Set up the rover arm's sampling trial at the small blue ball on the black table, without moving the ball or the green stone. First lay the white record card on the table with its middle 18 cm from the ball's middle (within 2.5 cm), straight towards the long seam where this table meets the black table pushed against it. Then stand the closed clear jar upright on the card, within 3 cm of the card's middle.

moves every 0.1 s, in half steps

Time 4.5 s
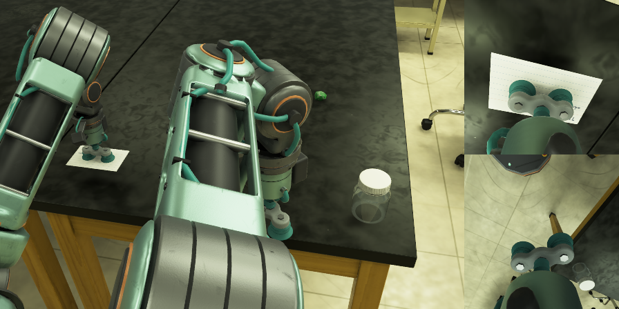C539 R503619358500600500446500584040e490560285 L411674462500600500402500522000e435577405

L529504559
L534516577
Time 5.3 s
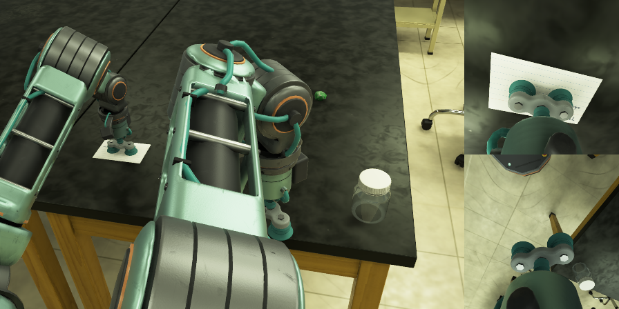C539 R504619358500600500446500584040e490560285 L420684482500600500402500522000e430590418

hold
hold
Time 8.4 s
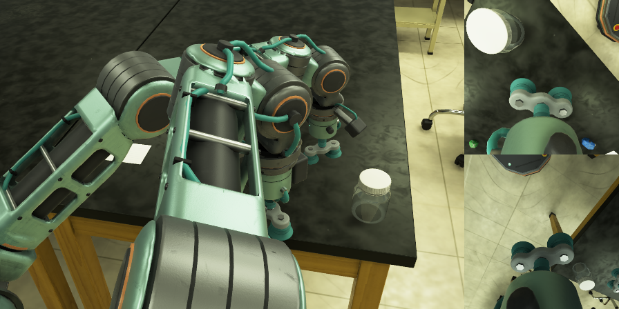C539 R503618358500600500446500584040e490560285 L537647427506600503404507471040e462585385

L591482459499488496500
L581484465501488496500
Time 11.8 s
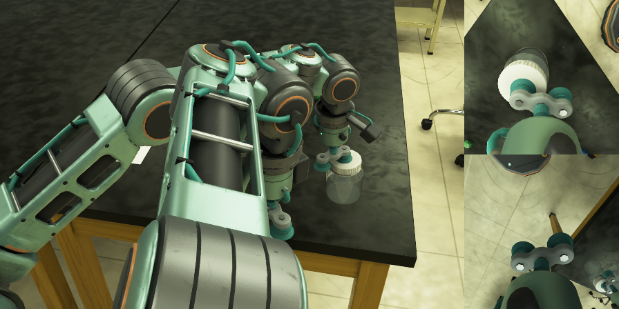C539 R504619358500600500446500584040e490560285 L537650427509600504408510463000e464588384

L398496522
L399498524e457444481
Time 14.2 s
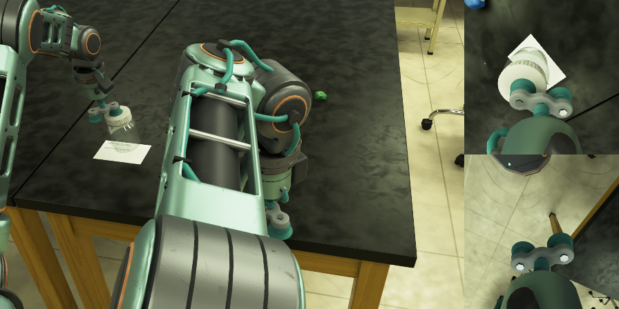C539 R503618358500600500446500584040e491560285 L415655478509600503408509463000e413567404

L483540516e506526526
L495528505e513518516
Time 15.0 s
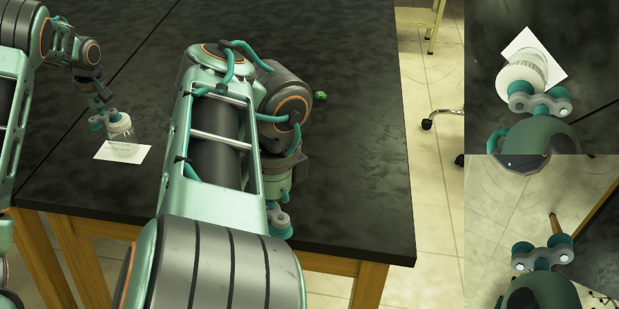C539 R504619358500600500446500584040e491560285 L414660480508600504408509463040e414571408

hold
L498500500
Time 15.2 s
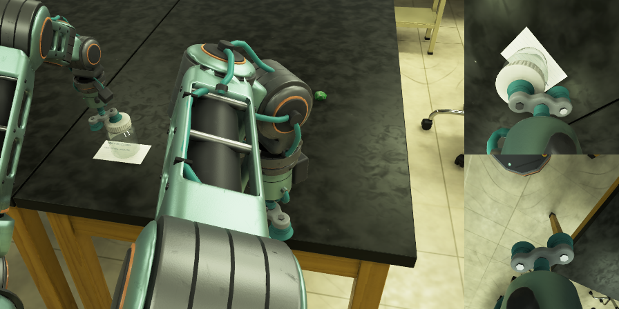C539 R504619358500600500446500584040e491560285 L414660479508600504408509463040e414571408

hold
hold
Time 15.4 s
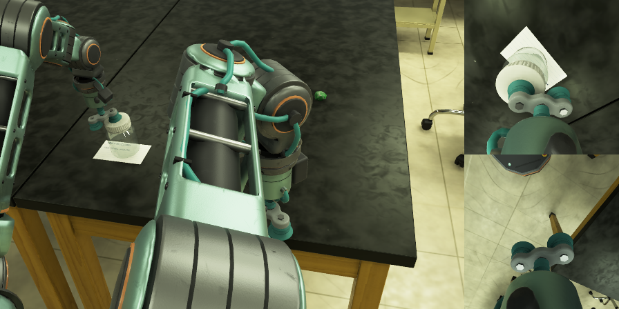C539 R503619358500600500446500584040e491560285 L414660480508600503408509463040e414571408

hold
hold
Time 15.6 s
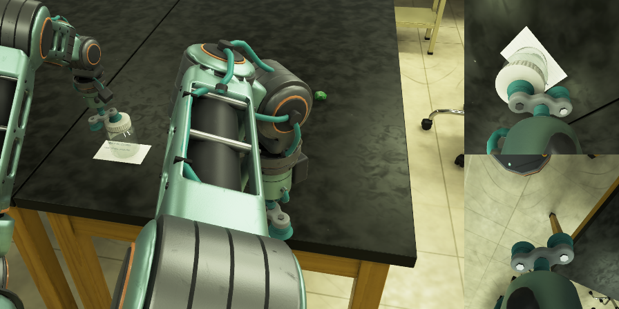C539 R504619358500600500446500584040e491560285 L414660480508600503408509463040e414571408

L500472498
L500442494
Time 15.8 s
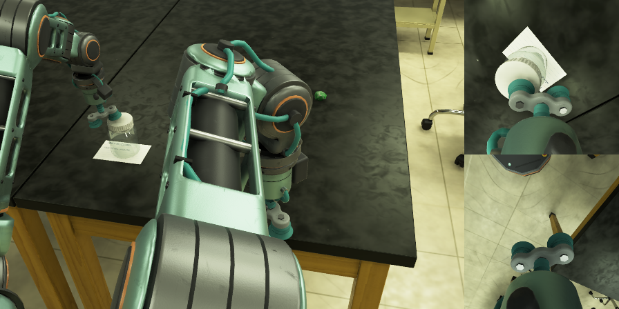C539 R504619358500600500446501584040e491560285 L414656479508600503408509463040e414570407

L497424479
L497418462
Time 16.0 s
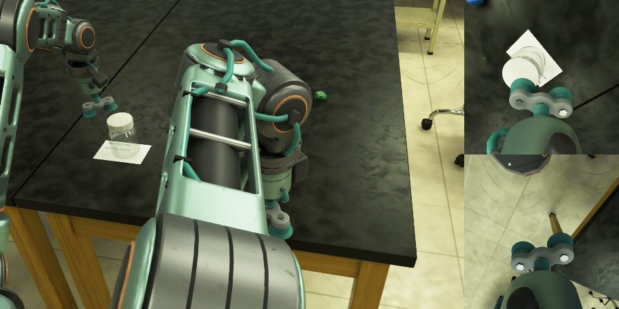C539 R503619358500600499446501584040e490560285 L413648476508600504408509463040e413566403

L497424448
L492434440
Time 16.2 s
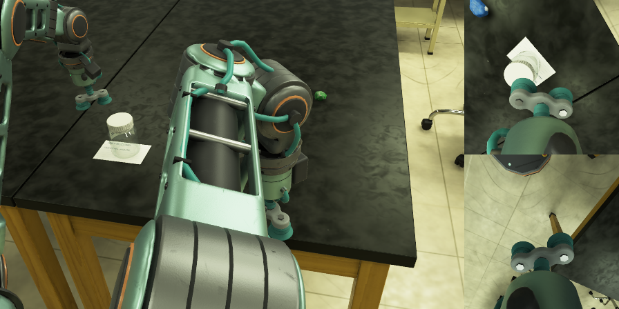C539 R503619358500600500446500584040e490560285 L413639470508600504408509463040e412560396

L493448445
L493462453
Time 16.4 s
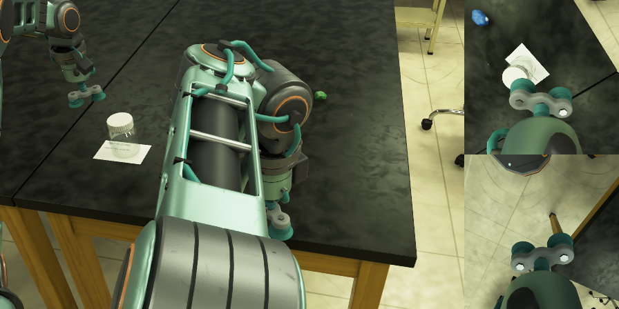C539 R504619358500600500446500584040e490560285 L412634464508600504408509463040e412556389

L497480472
hold
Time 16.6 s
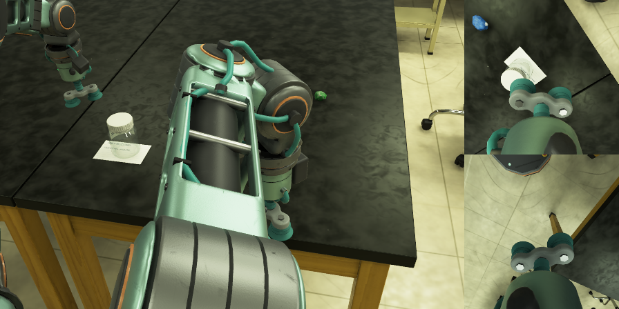C539 R503618358500600500446500584040e490560285 L412633462508600504408509463040e412554385

hold
hold
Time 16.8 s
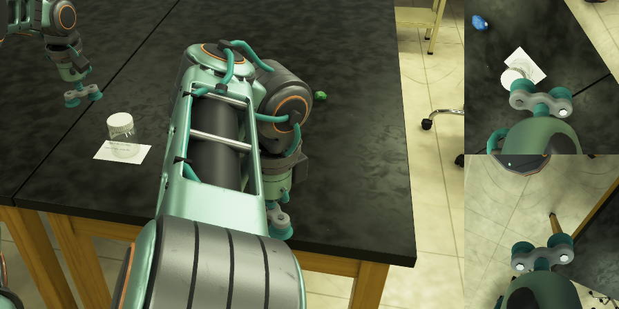C539 R504619358500600500446500584040e490560285 L412633462508600504408509463040e412554385

hold
hold
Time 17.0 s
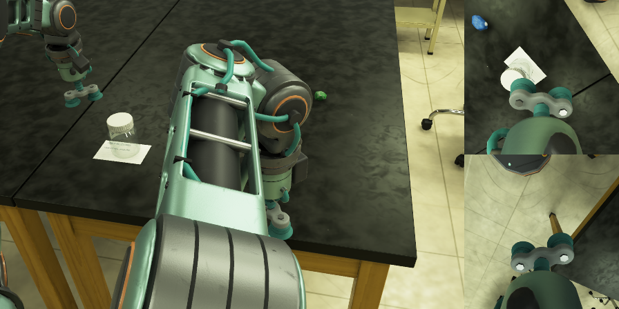C539 R503619358500600500446500584040e490560285 L412633462508600504408509463040e412554386

hold
hold
hold
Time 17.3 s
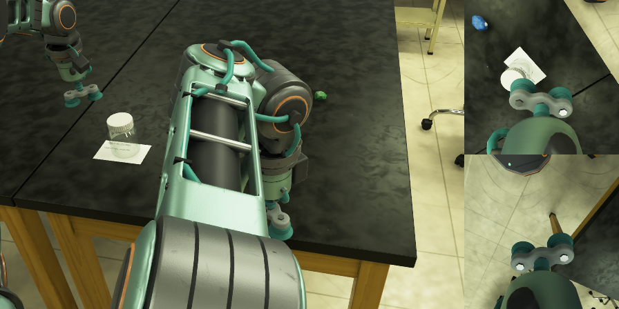C539 R503619358500600500446500584040e491560285 L412633462508600504408509463040e412554386

hold
hold
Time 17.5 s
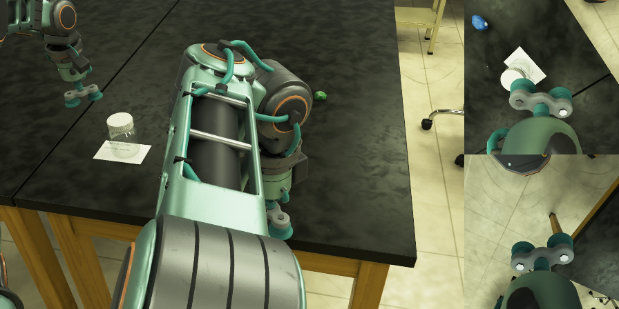C539 R503619358500600500446500584040e491560285 L412633462508600503408509463040e412554386

hold
hold
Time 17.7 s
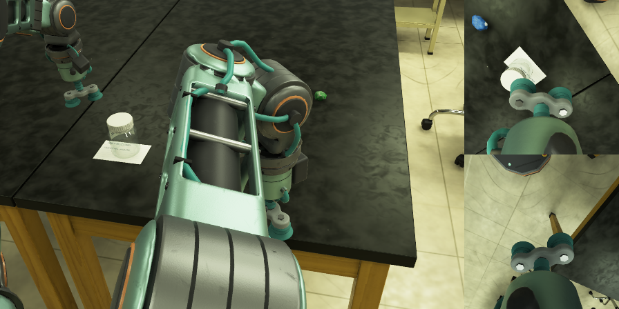C539 R503619358500600500446500584040e491560285 L412633462508600503408509463040e412554386

hold
hold
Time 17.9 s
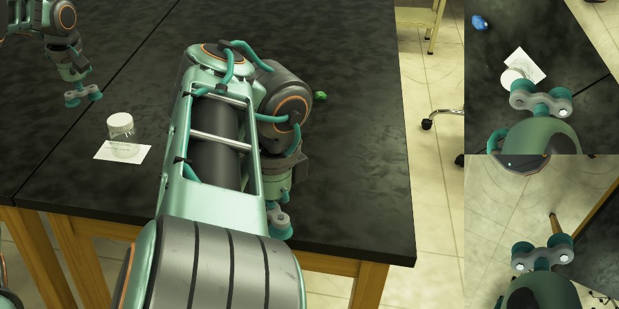C539 R503619358500600500446500584040e491560285 L412633462508600503408509463040e412554386

hold
hold
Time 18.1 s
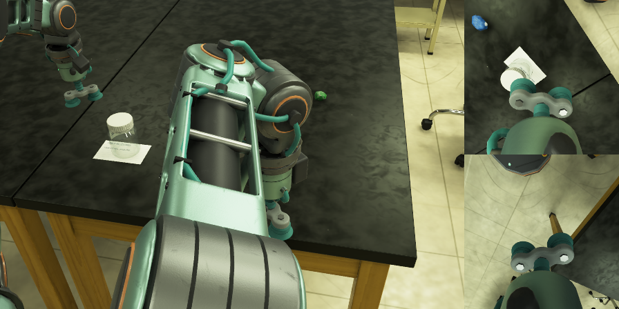C539 R503619358500600500446500584040e491560285 L412633462508600503408509463040e412554386

done
